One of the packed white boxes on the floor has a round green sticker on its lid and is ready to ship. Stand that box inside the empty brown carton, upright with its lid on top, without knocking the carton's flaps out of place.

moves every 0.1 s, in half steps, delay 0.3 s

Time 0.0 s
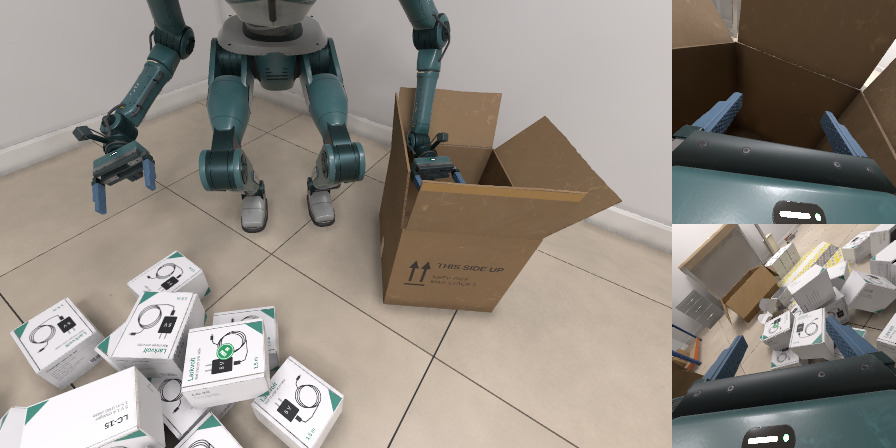C544 R393614384537526411411537473110e394565495 L582636423522517404403497477110e569556504

hold
R500496500 L500496500
R500488500e500488500 L500488500e500488500
R500476500e500474500 L500476500e499474498
R500464500e502462499 L500464500e499462498
R500454500e499456502 L500454500e501454504
R500446500e497452505 L500446500e504448507
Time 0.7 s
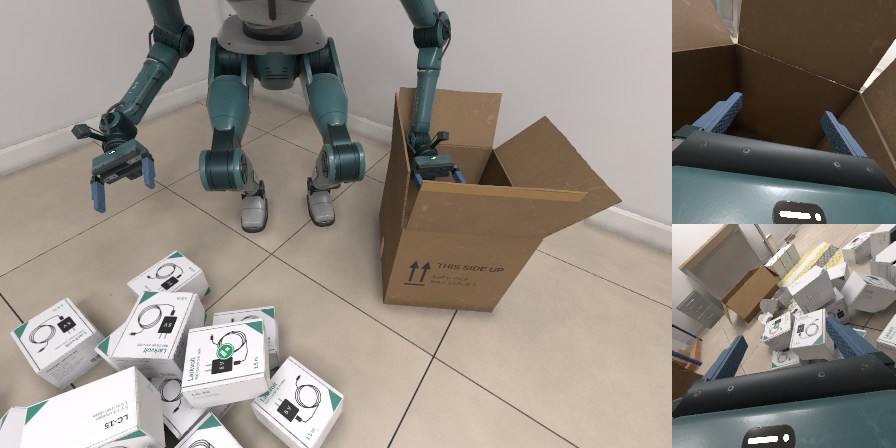C544 R393612384537526411411537473110e394564495 L582634423522517404403497477110e569555504

R500450500e497454503 L500450500e503452503
R500454500e499456502 L500452500e502454501
R500460500e500458500 L500458500e500458500
R500458500e500458500 L500460500e500458500
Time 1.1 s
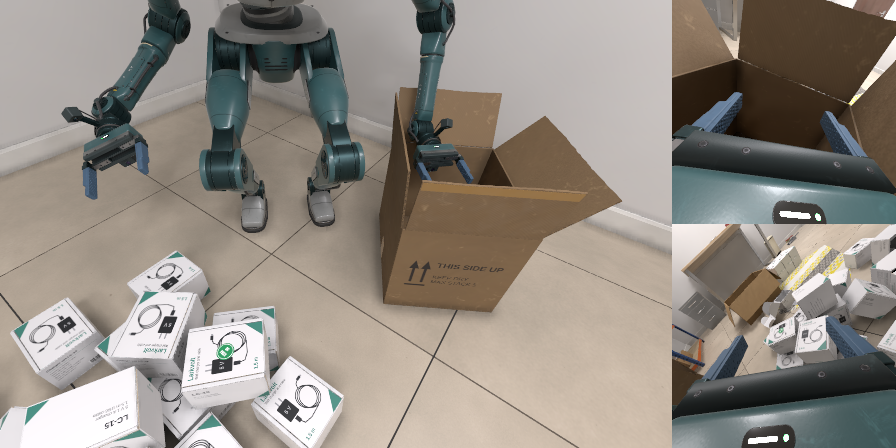C544 R393602384537526411411537473110e394555496 L582624423522517404403497478110e570546504

R500460500e502460499 L500462500e498462499
R500458500e502458499 L500458500e500460500
R500458500e502458499 L500458500e500458500
R500458500e500458500 L500456500e500456500
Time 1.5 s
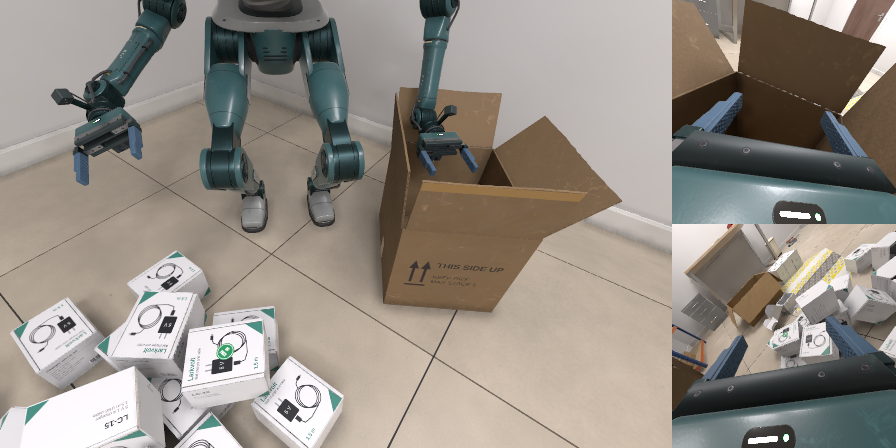C544 R393593384537526411411537473110e394546496 L582615423522517404403497477110e570537505

R500460500e500458500 L500460500e499458498
R500458500e500458500 L500458500e499458498
R500458500e500458500 L500458500e499458498
R500458500e500458500 L500456500e500458500
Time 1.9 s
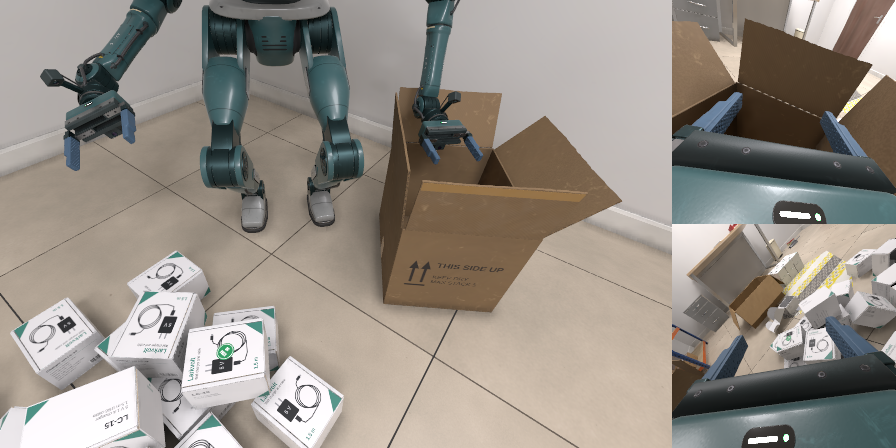C544 R393585384537526411411537473110e394537496 L582606423522517404403497477110e570528505

R500460500e500458500 L500458500e500460500
R500464500e503462497 L500466500e497464497
R500476500e505468494 L500476500e494474493
R500490500e503484495
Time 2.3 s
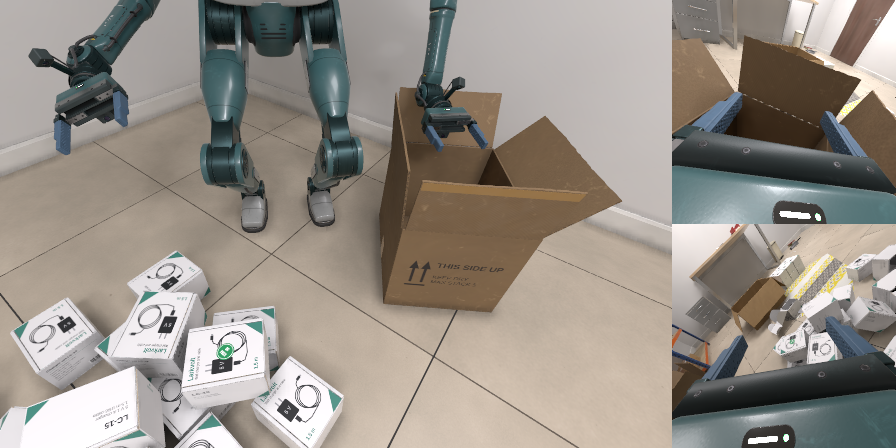C544 R393576384537526411411537473110e394528496 L582597423522517404403497477110e570519504

hold
hold
hold
R500498500
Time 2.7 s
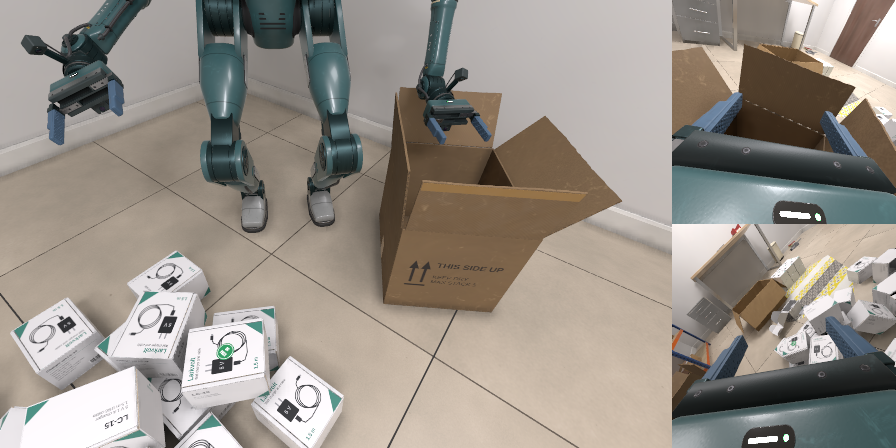C544 R393572384537526411411537473110e394522495 L582593423522517404403497477110e569514503

R501498496502500499481 L501494498501500502484
R514502461508506491500 L508466479499502513500
R527508419518512482466 L518434453498502528472
R534510394523514479500 L522416440497504538500
R534510393525516478464 L520412438497504538475
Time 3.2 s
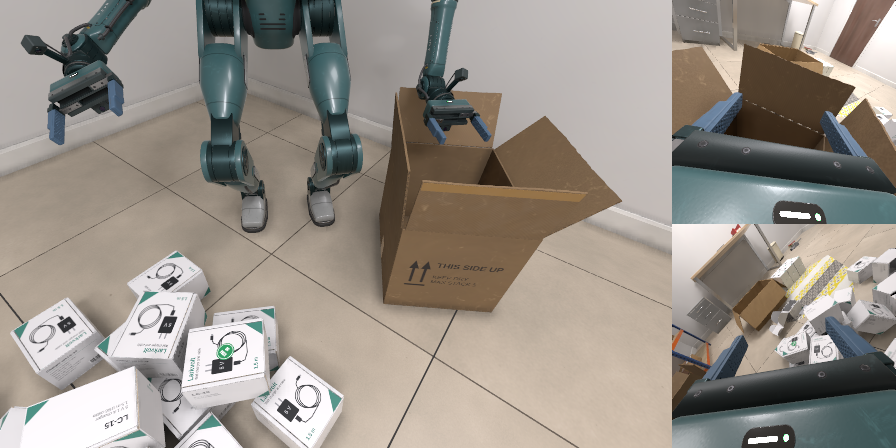C544 R393572383537526411411537473105e394522495 L582593423522518404403496477106e570514504

R533510403523516479500 L515422444497504534500
R531508414519514480500 L508434450499504532500
R529510421519512480471e382452344 L502440449498504530484
R528518417524514481500 L491440440497504532500
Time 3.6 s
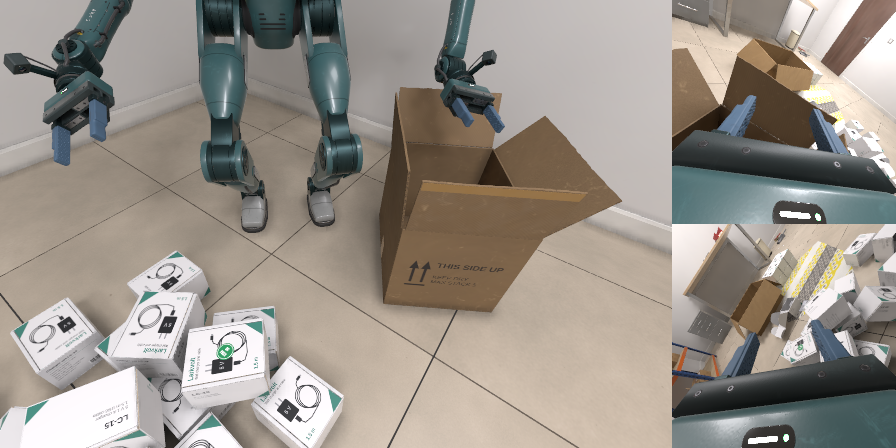C544 R399574364533534412415552488069e380525481 L586578412515520403406474480070e581501502

R530524415527516480478 L479442433498504536484
R527526421527518480500 L464452433504506536500
R528524438527520480492 L455464438510508535492
R528522446528520482500 L447474438514510533500
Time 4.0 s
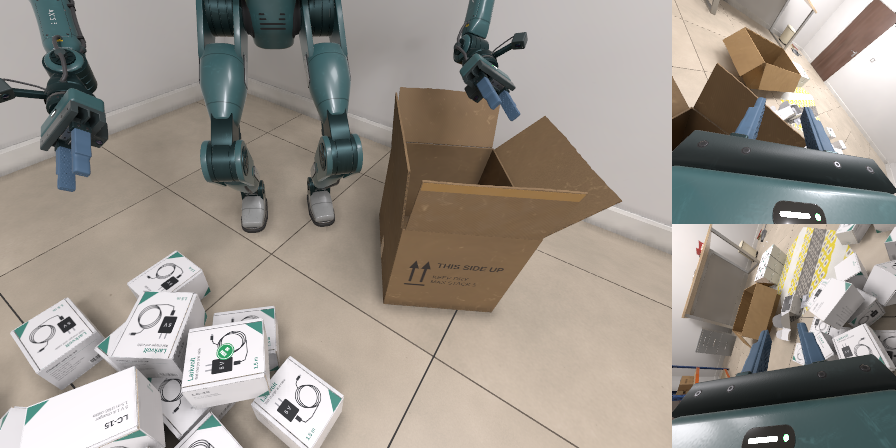C544 R407576346530541414424565504033e357518451 L586564401508521403414452483047e589491497

R527524455530520481497 L439482441516512533493
R528526461530520481500 L431488441516512533500
R527526465530520481497 L424494439518510534492
R526526468528520482500 L415498437518510532500
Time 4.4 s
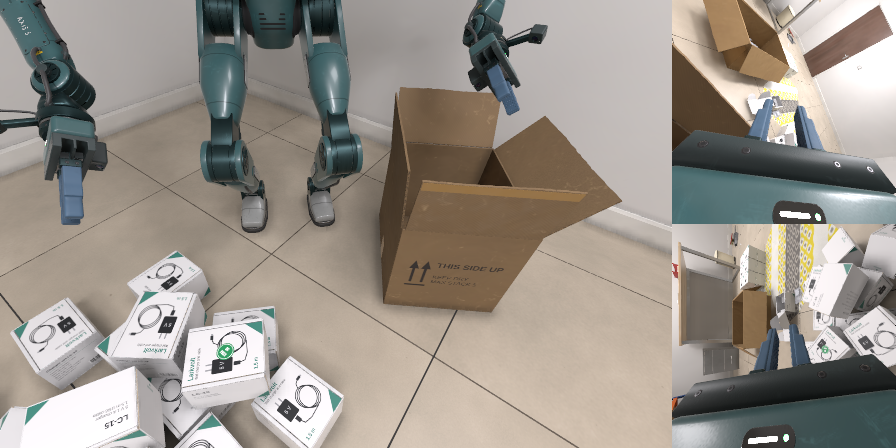C544 R412581332525553419436572528016e358516428 L577556387497528404428433483031e593488492

R529528469528522482500 L407502437516512533493
R529530471529522483500 L408508441516512533500
R528528473530522483496 L409514445518512534491
R527528471530520481500 L410520449518512532500
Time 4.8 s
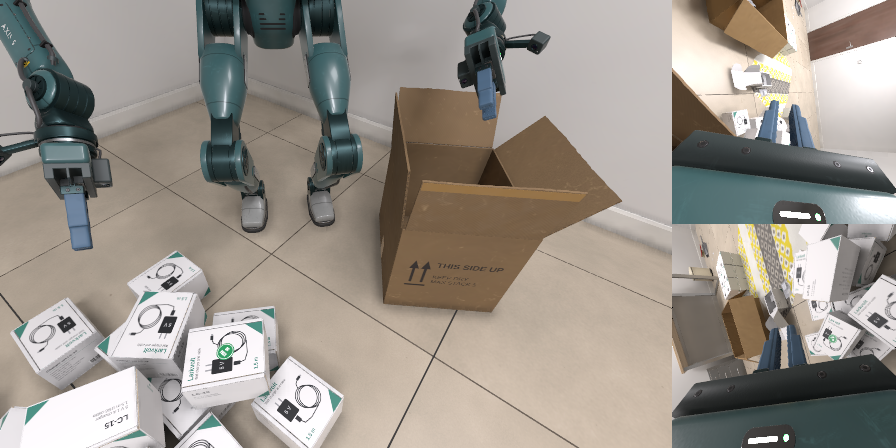C544 R417587324522566428452571551010e364514415 L562555374482536409444420479016e591496486

R528528473528520482495 L416528453519508530500
R526526476526520482500 L419534459521502521500
R525524478525518485500 L427538463524496512500
R516516485516512491500 L426546467527492507500
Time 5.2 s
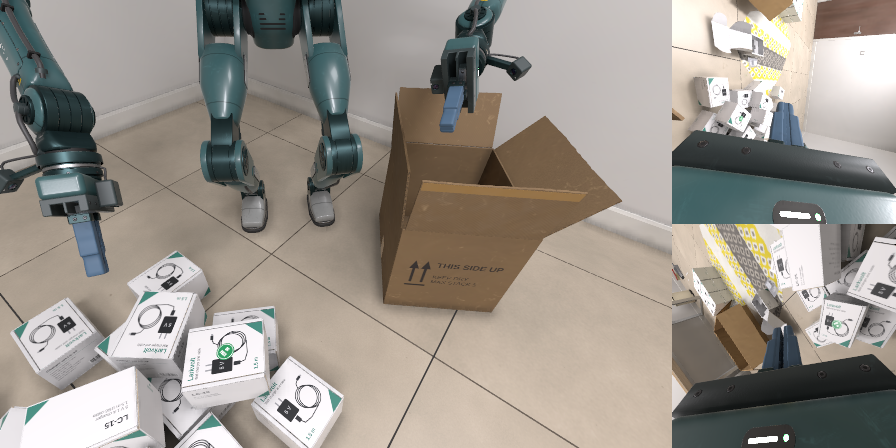C544 R423593318521577440470564571003e373513404 L542557362465540415463411473000e592501469

R509506493507506496500 L422558466532488503500
L419566471534488503500
L416570474534488503500
L417576478534486503500
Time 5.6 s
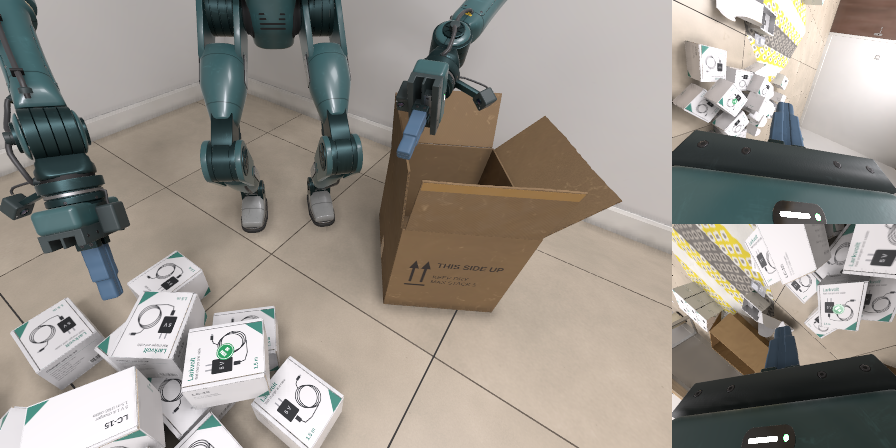C544 R428598313522584450485554583000e383513396 L526564354461548422474413459000e589501448

L419576480534486501500
L420578481534488501500
L420578483532488503500
L419578486532488503500
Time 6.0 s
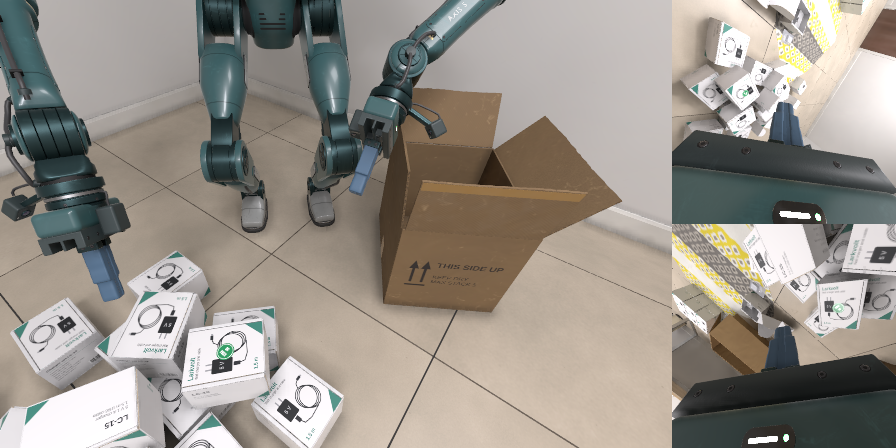C544 R428598313522584450486553584000e384513396 L509579348466565432481424437000e576504427

L419578486532488503500
L442552487523490502500
hold
L500502500
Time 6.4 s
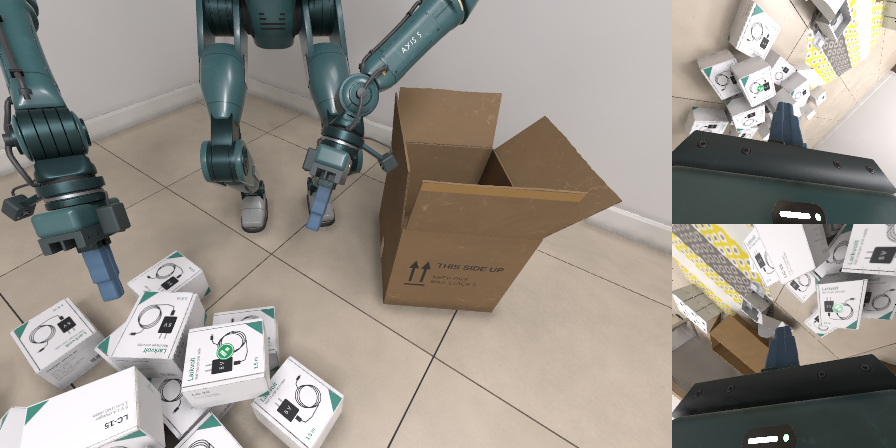C544 R428598313522584450486553584000e384513396 L492595344470579446488441420000e555507412

hold
L500500500
R500504500 L500504500
R500512500e501514502 L500512500e500512500
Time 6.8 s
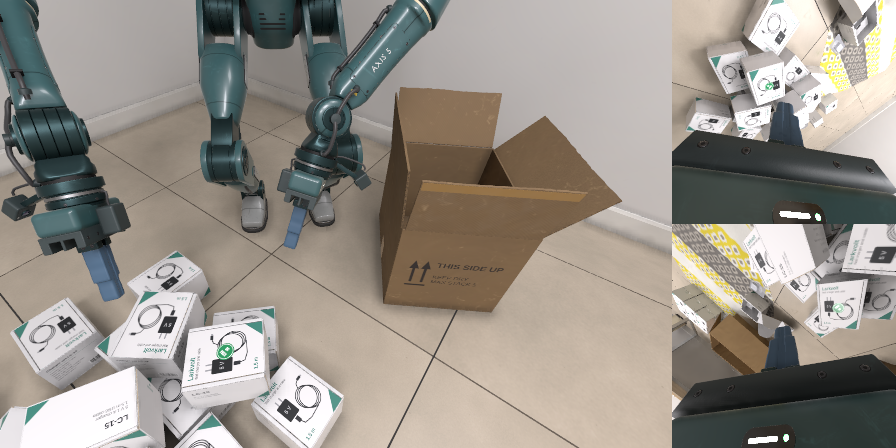C544 R428598313522584450486553584000e384513396 L484602343472584453492449414000e543508407

R500524500e499526502 L500524500e500524500
R500536500e498538501 L500536500e502536499
R500542500e500542500 L500542500e500542500
R500552500e506546500 L500552500e494548502
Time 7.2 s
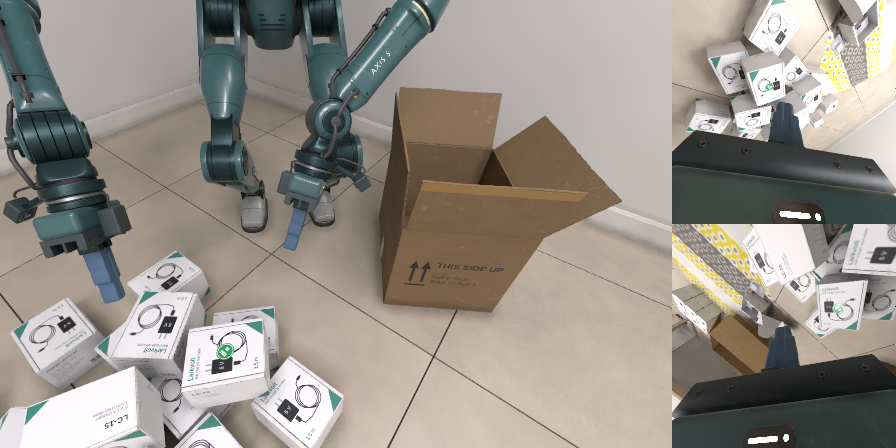C544 R428600313522584450486553584000e384514396 L484604343472584453492449414000e543509407

R500552500e506546500 L500552500e492548502
R500548500e504544499 L500550500e494546502
R500540500e498542501 L498540501e500542500
R500540500e500542500 L498542501e502542499
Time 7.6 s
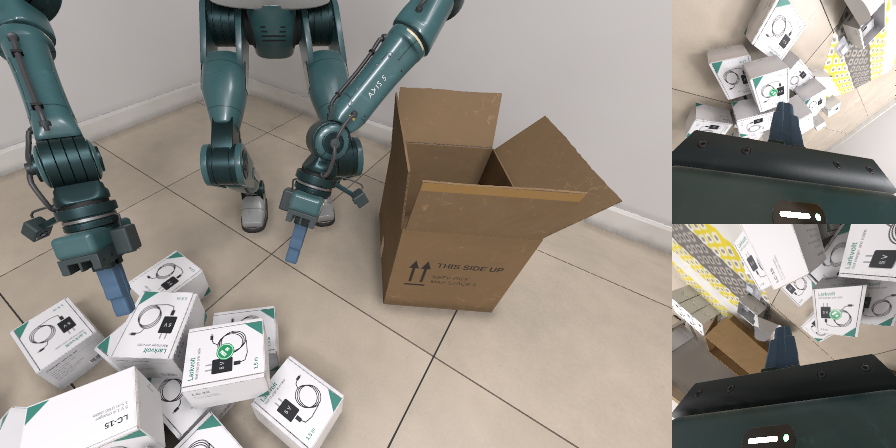C544 R428609313522584450486553584000e384522396 L484613343472584453492449414000e542517407

R500542500e500542500 L500542500e500542500
R500542500e500542500 L500542500e500542500
R500544500e500542500 L500542500e500544500
R499542498e498542501 L500540500e502542499
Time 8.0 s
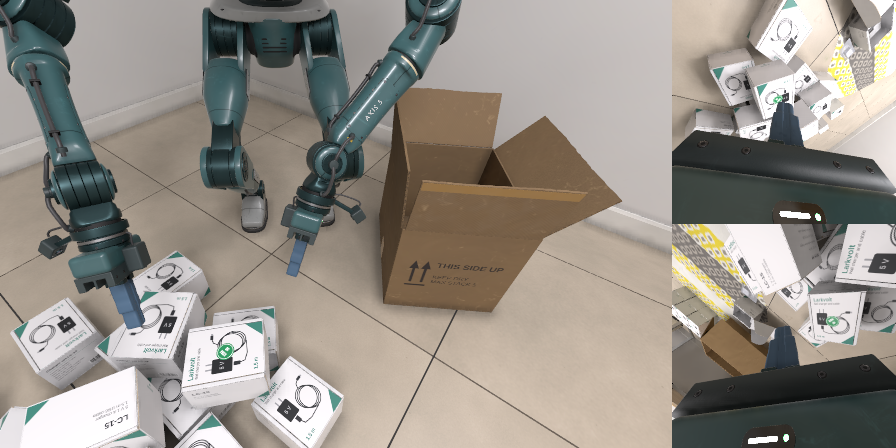C544 R428618313522584450486553584000e385531396 L484622343472584453492449414000e542527408

R499542498e500542500 L500542500e502544499
R500542500e500542500 L500544500e500544500
R500544500e500544500 L500546500e498544501
R500542500e498544501 L500542500e500542500
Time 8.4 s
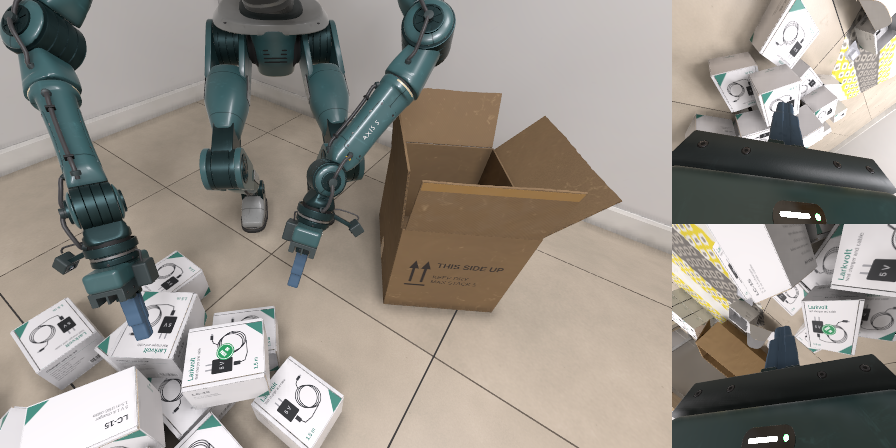C544 R428627313522584450486553584000e385540396 L484631343472584453492449414000e542535408

R500544500e500544500 L500542500e500542500
R500542500e498542501 L500540500e502542499
R500542500e498542501 L500542500e500544500
R500542500e498542501 L502542499e500542500
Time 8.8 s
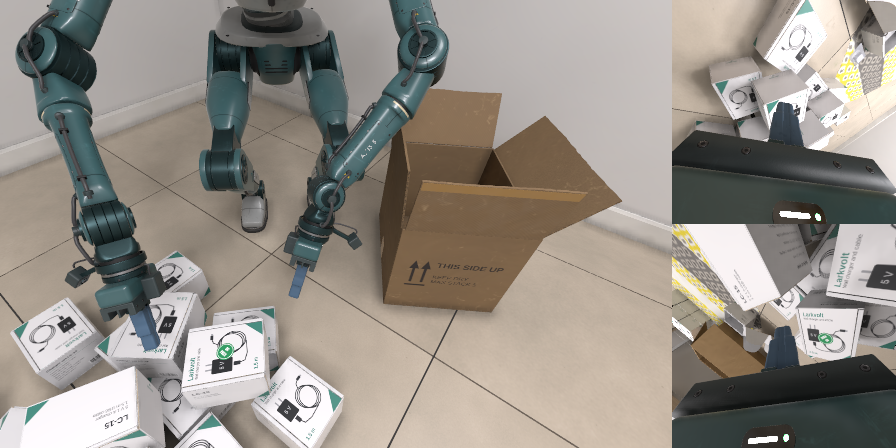C544 R428636313522584450486553584000e385549396 L484640343472584453492449414000e542545408

R500542500e498542501 L500542500e500542500
R500536500e494540502 L500536500e504540499
R500526500e490534501 L500526500e508532498
R500514500e492520500 L500514500e506518498
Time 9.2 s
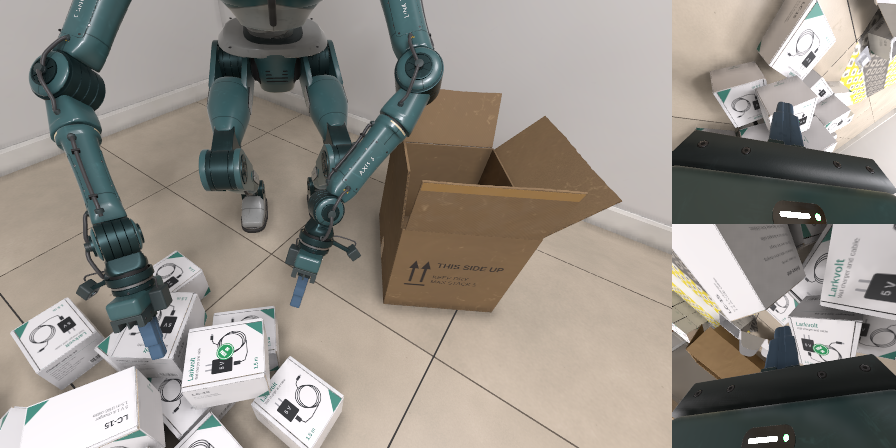C544 R428645313522584450486553584000e385558396 L484649343472584453492449414000e542553408

L500504500e502506499
hold
hold
hold
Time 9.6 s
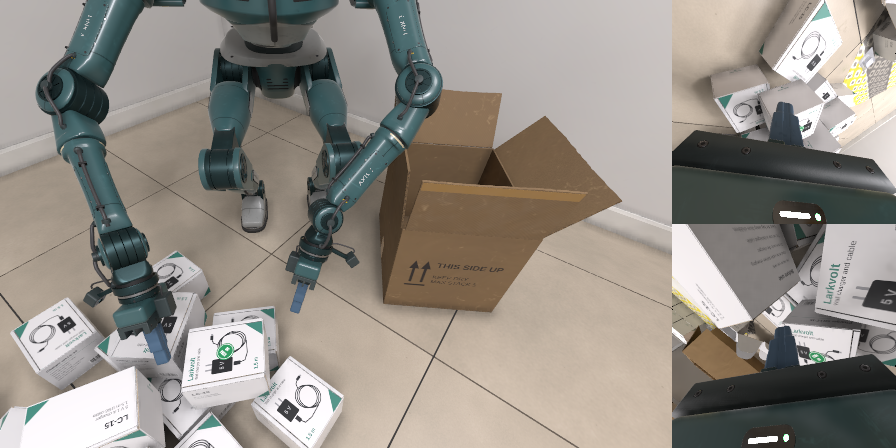C544 R428650313522584450486553584000e383565396 L484654343472584453492449414000e543560407

hold
R507528504
R512556507
R510564505500498500500
R502550501
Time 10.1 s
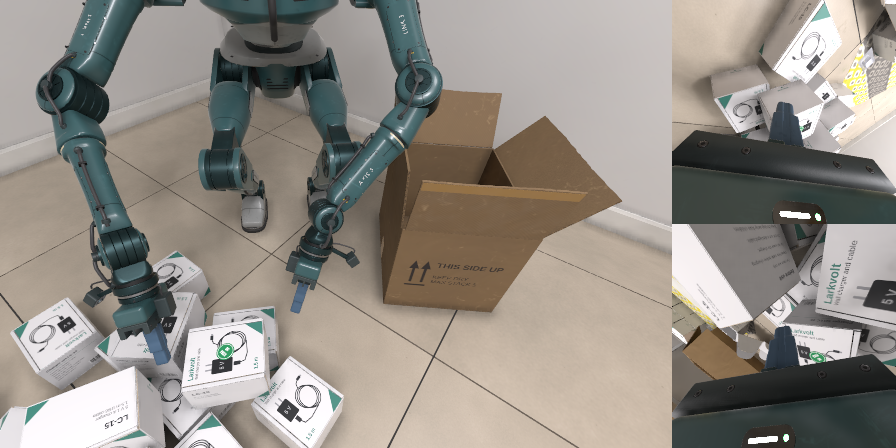C544 R428650313522584450486553584000e384565396 L484654343472584453492449414000e543560407

R501536498
R502530499
R508516500
R516506504
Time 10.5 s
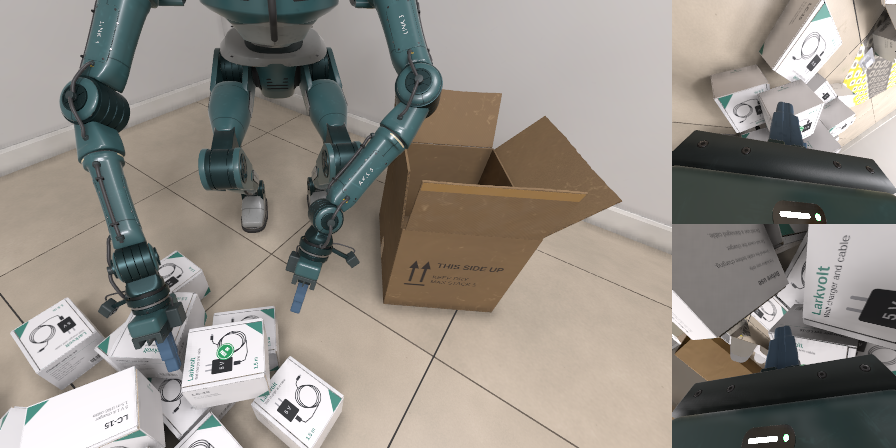C544 R430661314523584451486553583000e393569396 L484654343472584453492449414000e543560407

R525500507
R529500513
R533500513
R531502512
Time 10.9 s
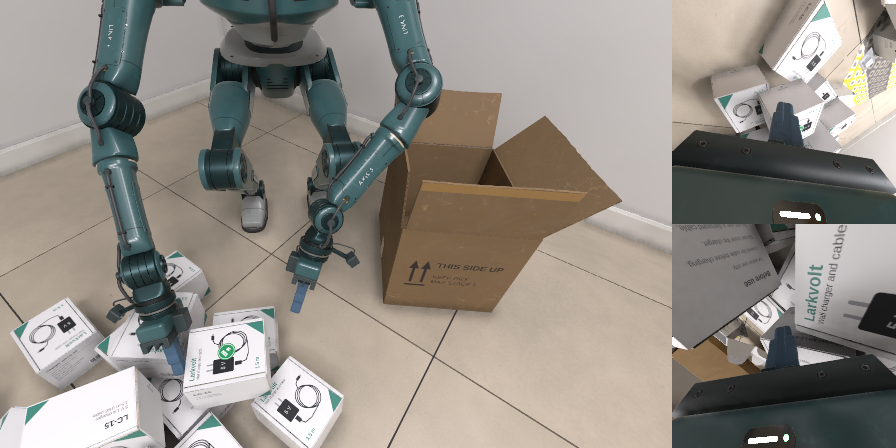C544 R432665314523584450486553583000e399570395 L484654343472584453492449414000e543560407

R532500511
R529498513
R511488516502496499500
R488480522504492499500 L500502500
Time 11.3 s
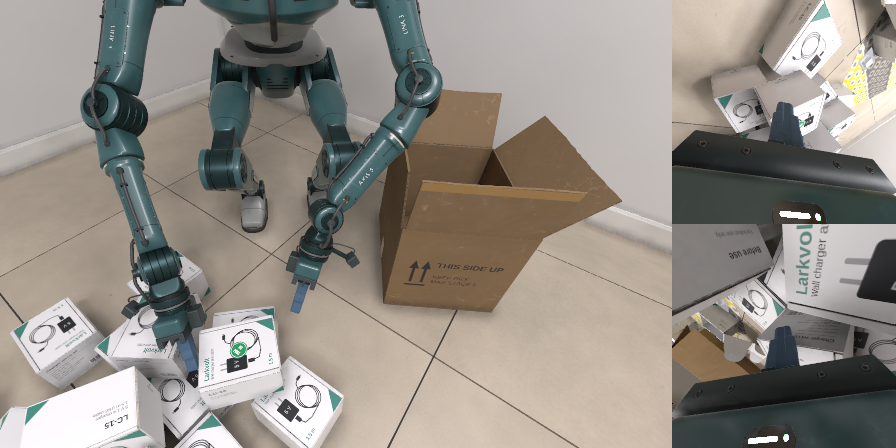C544 R438665317523584450486553583000e400571396 L484654343472584453492449414000e543560407

R479482529506484500500 L498508501
R487490535510476499500 L496516501
R491494540512472499500 L496520501
R488494545512472499500 L496520501
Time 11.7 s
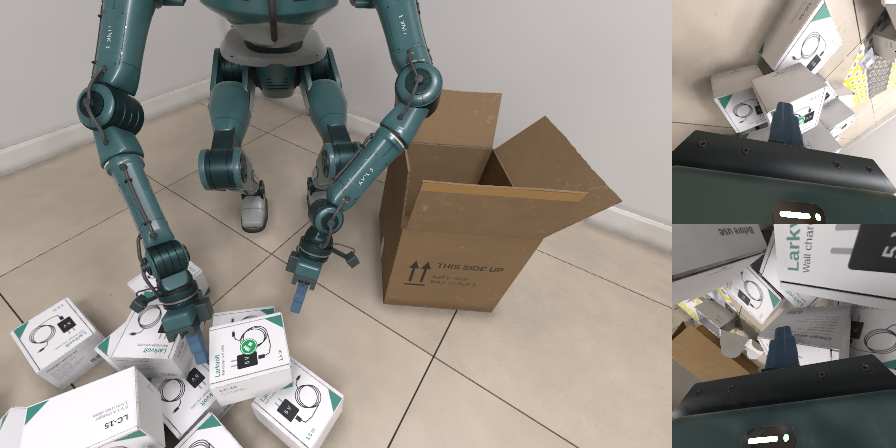C544 R440662320524584452484552584000e395571397 L484654343472584453492449414000e543560407

R489496547512472499500 L496518499
R490496545512474499500 L496516499
R494498529508484500500 L496510501
L501506502
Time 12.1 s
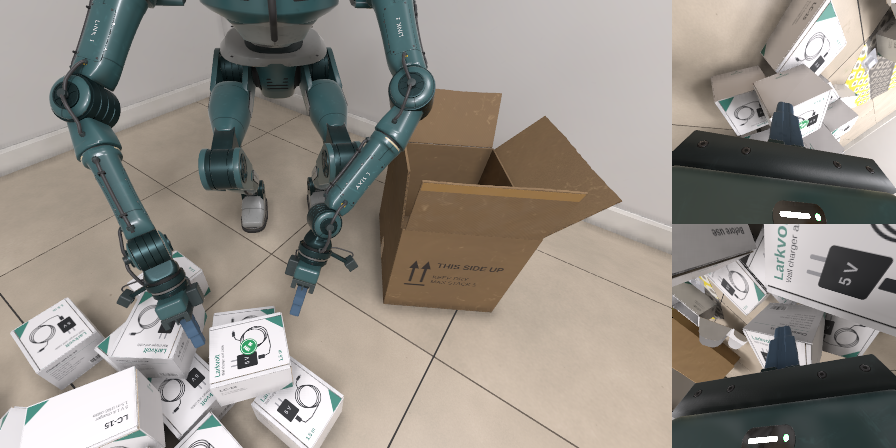C544 R438660328532587463469546583000e386568398 L484658343472584453492449414000e540562408

hold
hold
R500518492502502499500 L492514500499502498500
R502536485503504497500 L484530503499504496500
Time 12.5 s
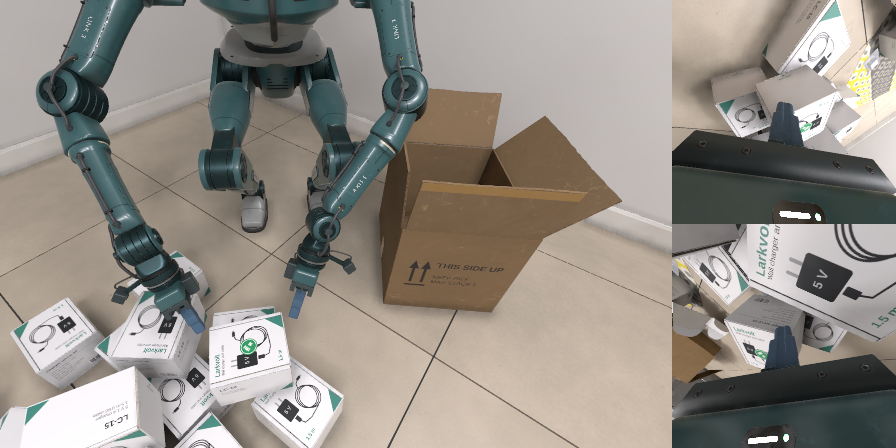C544 R436660334536589473459542581000e382566399 L483660343472584453492449414000e538563408

R503542489503504497500 L482536503
R505532496 L489530499
R509520502 L491518496
R511510503 L491508496
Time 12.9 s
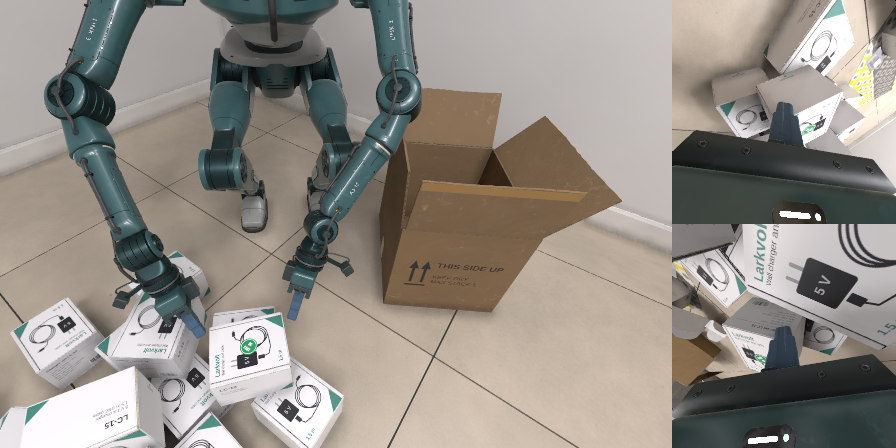C544 R436664333537589474460541582000e386568398 L481663343472584453490449414000e534565409

R511504503 L489504497
R512502505 L485502498e477494494
R516500504 L483502499
R520498505 L480498497
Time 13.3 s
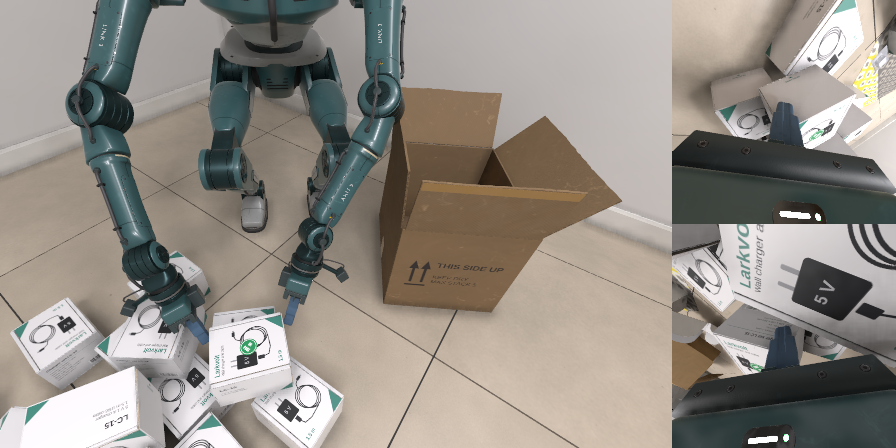C544 R438668332537589473461541583000e392571398 L479667343473584453490449415000e526567410

L481496499
hold
hold
R520492505 L482490501
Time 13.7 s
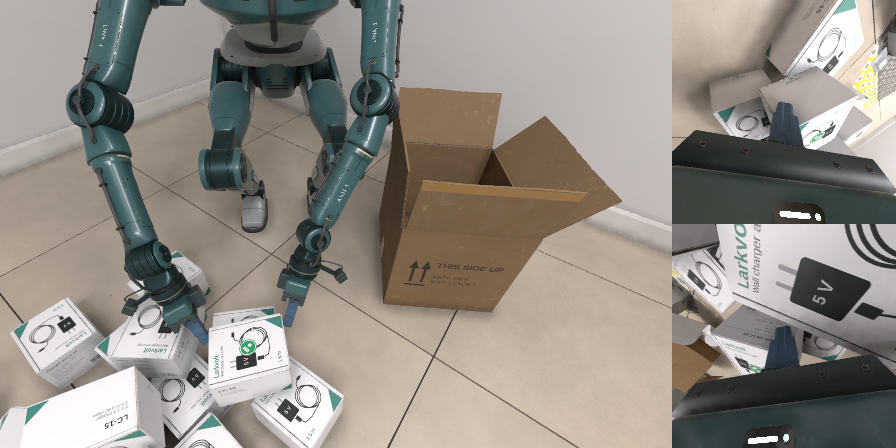C544 R438669333536589473461540583000e392571398 L479668342474584453490449414000e523566409

R520484503 L481484499
R519476501 L480474497
R521470500e483484490 L482468497
R521466502501496496500 L481464499
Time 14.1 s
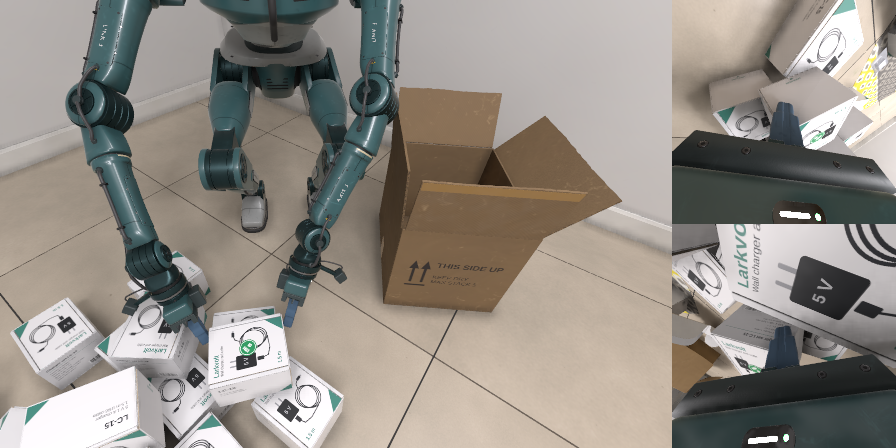C544 R438668333535590473461540583000e392570398 L479668342475585453490449414000e523566409

R520466505 L480464502499502504500
R518476505 L480474502
L480486502
L482492501
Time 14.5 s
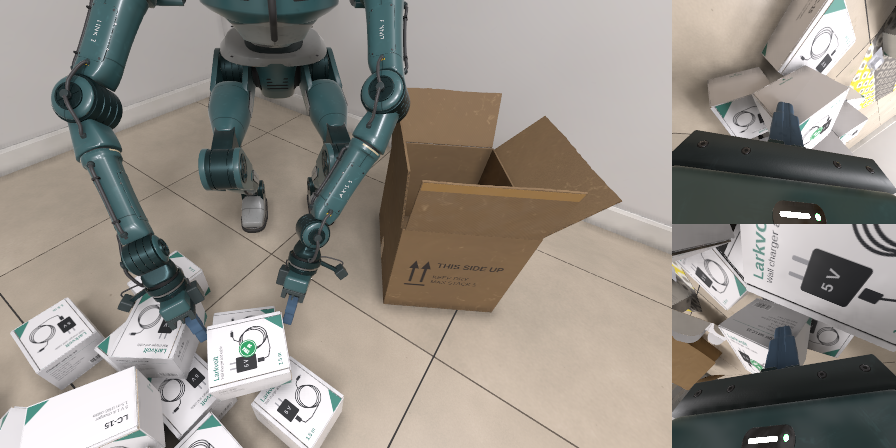C544 R438663332535590473461540583000e388567397 L479663341475585453490450414000e529563407

hold
hold
R521482507501496496500 L482478501
R521464507 L482462501
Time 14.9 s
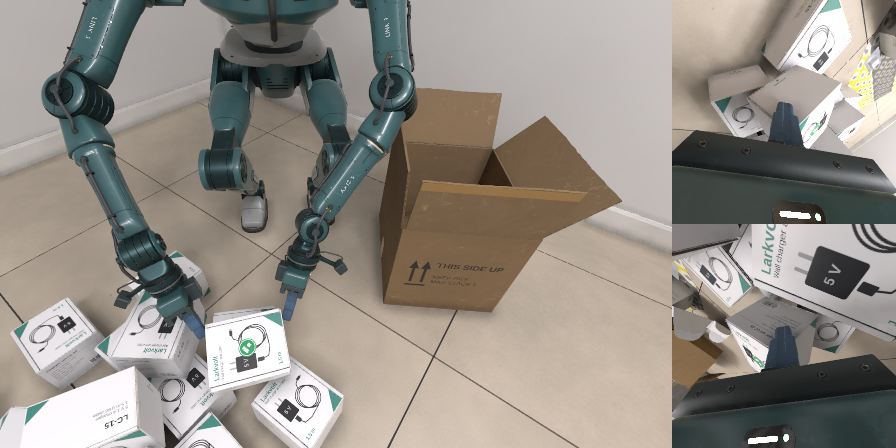C544 R438661332535590473461540583000e385566397 L479660342475585453490450414000e532562406

R520454511 L481452506499500504500
R518458520501496496500 L480456516
R518466532501494496500 L477462529
R516474541 L475472543497502505500
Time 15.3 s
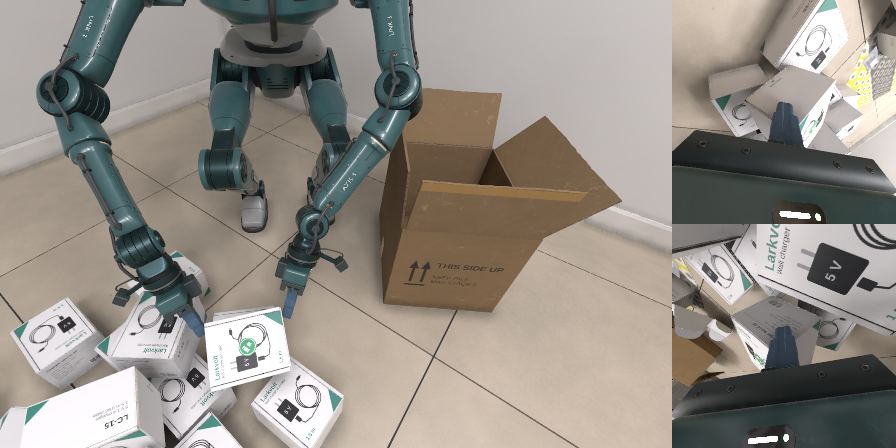C544 R438658332536590473460540582000e383565396 L479657342475585453490450414000e535560405

R513488552501494496500 L475484549498500507500e524506512
R512498557 L474494553
R514508554 L476504548499500504500
R515514544502496493500 L476510540
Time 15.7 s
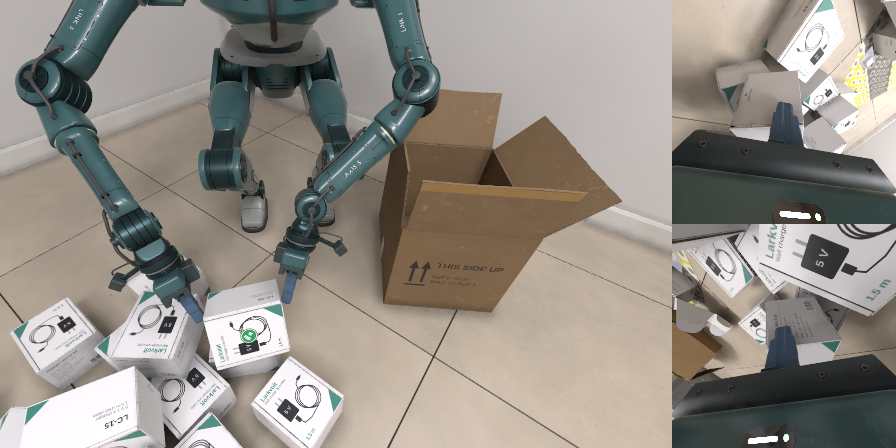C544 R438651337536590474459540582000e375561398 L479651348477585453491450414000e542559406

R517510529 L479506523
R519502515501496496500
L483494499
hold
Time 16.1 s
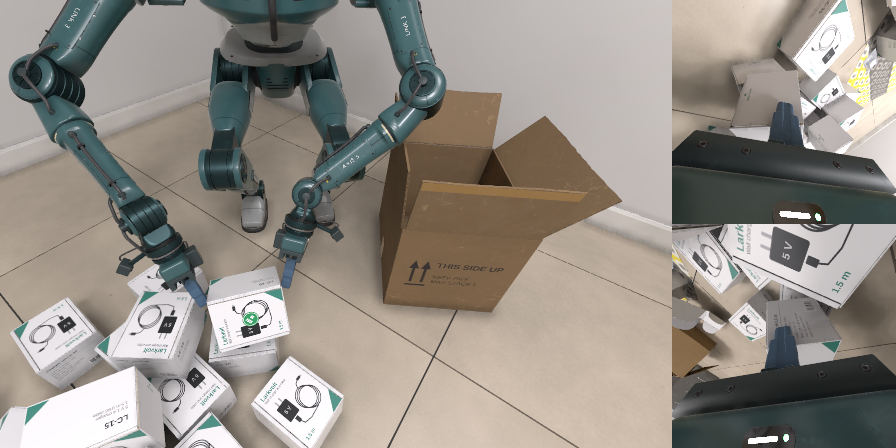C544 R437653346536590474458540581000e371562402 L477652358477585452493450414000e546561409

hold
R520502505 L482498497
R521506500 L484504494
R525508486 L488506481
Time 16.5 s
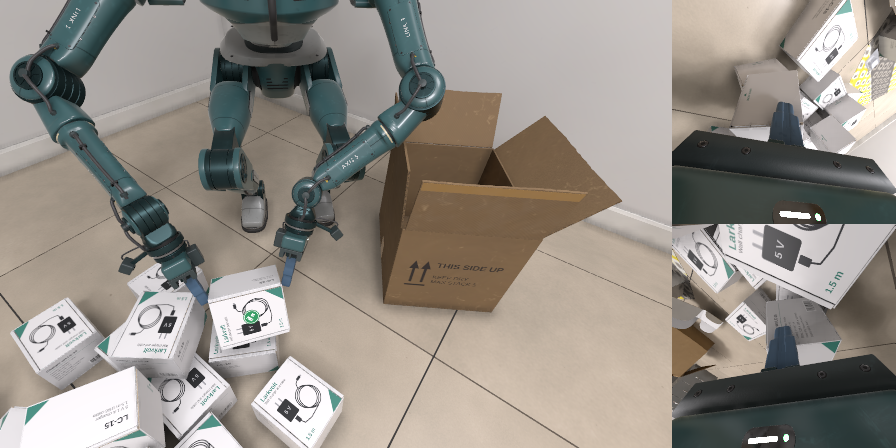C544 R436653347536590475457540581000e370562403 L477653359477585452493450414000e546562410

R528512473 L490506465
R532514466 L494508456
R531516464 L494512456
R532518466 L494512458
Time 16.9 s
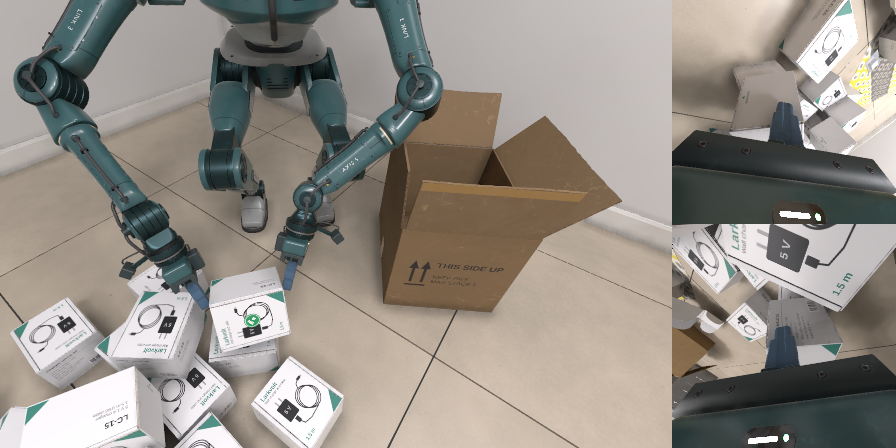C544 R437655344536590475457540581000e372563402 L478654356477585452493450414000e545563410

R531518470 L491514463
R529516477 L489512470
R528512482501496496500 L490508478497502505500
R533506486501490496500 L489502497497494505500
